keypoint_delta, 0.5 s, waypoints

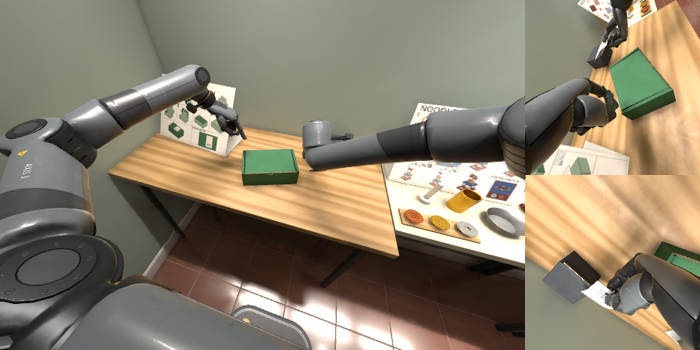R 215 417 558, 31 20 93, -6 98 -19, 0, tips 17 41 123, 24 53 124, 6 53 124, -13 42 57. L -130 394 575, -6 100 0, -97 -5 -22, 0, tips 35 -77 94, 29 -106 123, 6 -40 65, -13 -37 59. Head 18 47. Camera 1352, 0 73 68, 100 0 0

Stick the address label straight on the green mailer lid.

R421497451446505509448505508t501512496i500495498m500497498r500499500 L500500500t501500501i500496498m500500500r500499500
